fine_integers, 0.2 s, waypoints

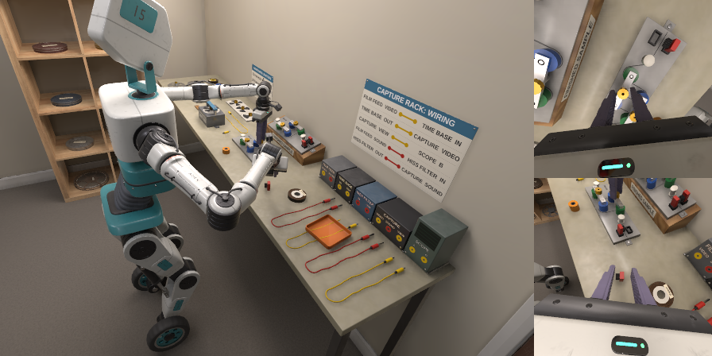R 478 -213 91, 35 55 -75, 84 -54 0, 37. L 603 91 70, 0 0 -100, -81 -58 0, 34. Base. Camera -96 -1124 818, 43 70 -57, 87 -49 7
47812,-21309,9142,-23389,-12764,-8740,3722,60286,9108,7022,27943,-14337,-58,3428,0,0,0

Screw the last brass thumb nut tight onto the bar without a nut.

47835,-21316,9155,-23292,-12739,-8834,3722,60281,9095,7008,27811,-14405,-110,28,-1,1,-4
